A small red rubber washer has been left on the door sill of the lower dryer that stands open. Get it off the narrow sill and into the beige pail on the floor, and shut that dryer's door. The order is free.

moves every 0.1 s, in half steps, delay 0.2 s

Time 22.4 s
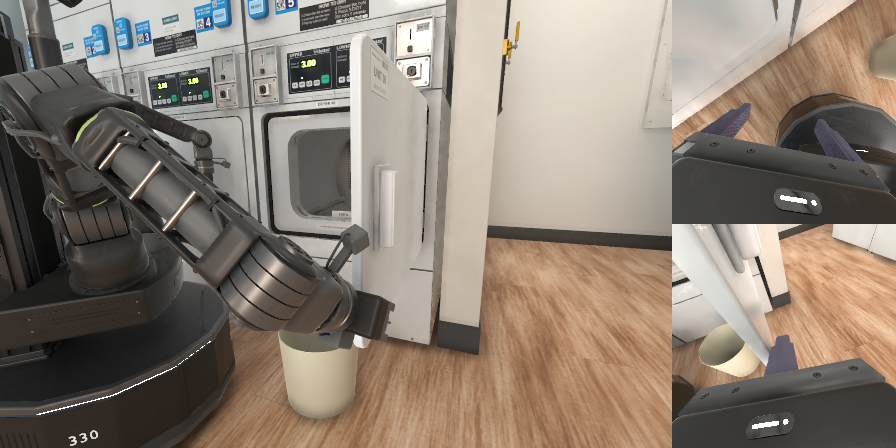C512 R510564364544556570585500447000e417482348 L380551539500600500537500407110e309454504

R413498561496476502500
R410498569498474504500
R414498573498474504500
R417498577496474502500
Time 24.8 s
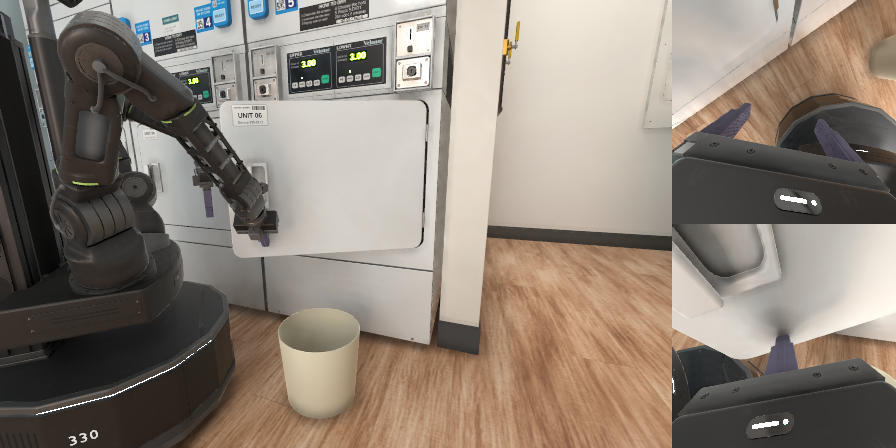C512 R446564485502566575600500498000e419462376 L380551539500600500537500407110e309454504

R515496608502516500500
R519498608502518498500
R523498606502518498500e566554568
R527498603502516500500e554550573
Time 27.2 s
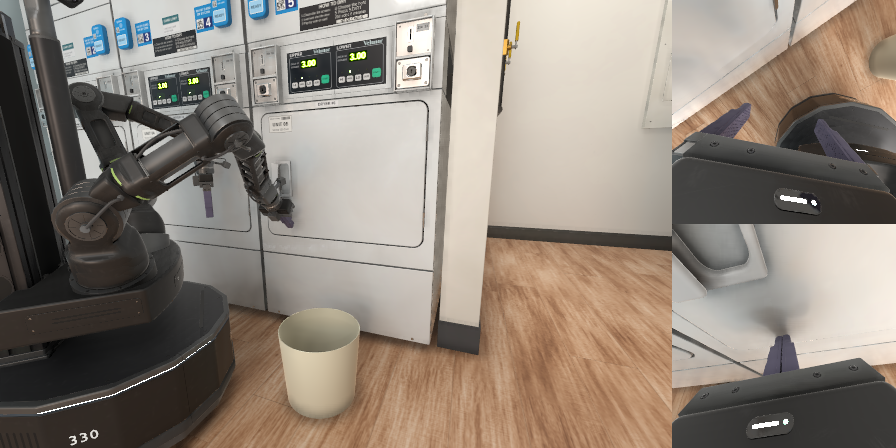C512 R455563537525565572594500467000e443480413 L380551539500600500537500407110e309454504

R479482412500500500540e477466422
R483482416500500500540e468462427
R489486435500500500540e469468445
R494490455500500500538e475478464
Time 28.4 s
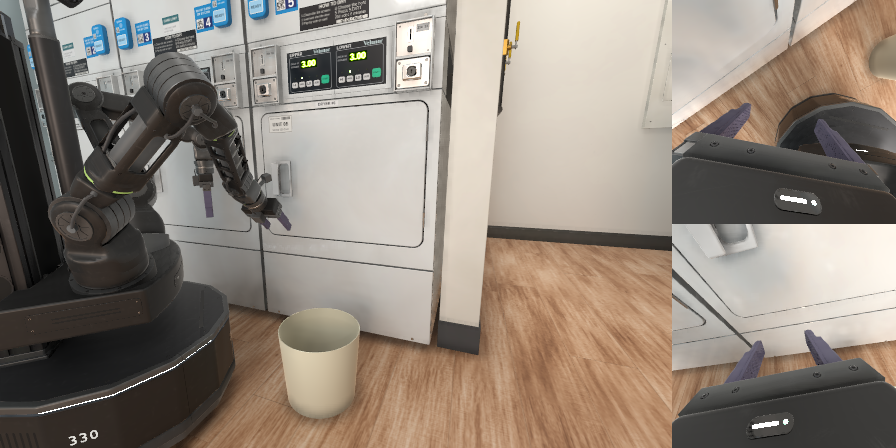C512 R450559512525565572594500467070e435470391 L380551539500600500537500407110e309454504

hold
hold
hold
hold
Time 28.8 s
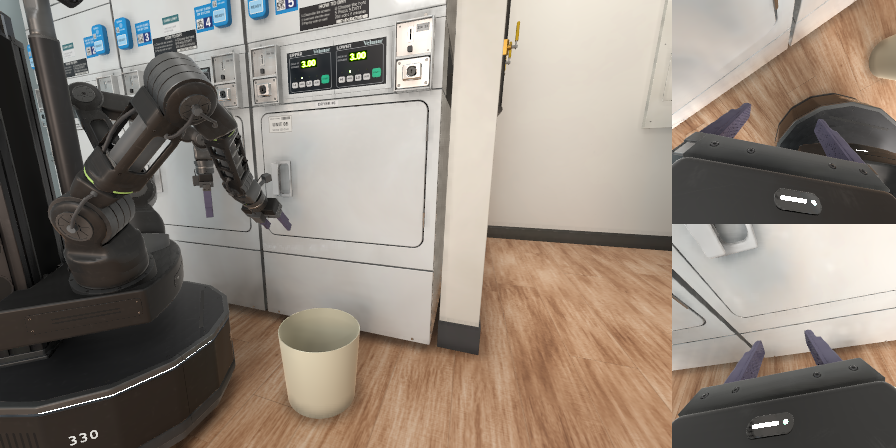C512 R450559512525565572594500467070e435470391 L380551539500600500537500407110e309454504

done
